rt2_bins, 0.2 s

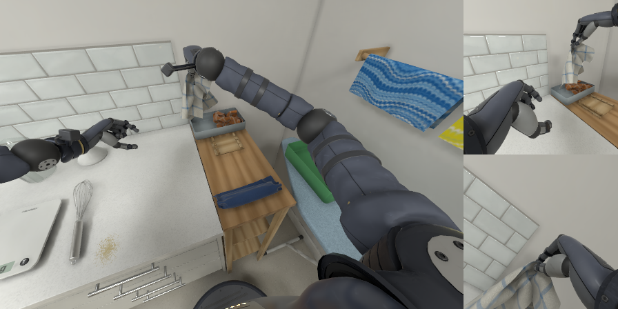R 759 -102 1229, 64 4 -76, 76 4 65, 0, tips 15 41 126, 17 54 126, 6 45 63, -10 43 56, -22 42 51. L 636 137 1089, 19 -66 -73, -90 17 -39, 29, tips 15 -16 124, 15 -78 125, 7 -43 74, -10 -41 66, -21 -39 59. Base. Head -20 46. Camera 126 -27 1442, 66 -24 -72, -34 -94 0

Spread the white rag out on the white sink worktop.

0 111 139 136 129 121 134 255 128 128 128 128 128 128 128 128 128 128 128 128 128 128 128 123 135 131 119 132 128 177 128 128 128 128 128 128 128 128 128 128 128 128 128 128 128 128 128 128 128 128
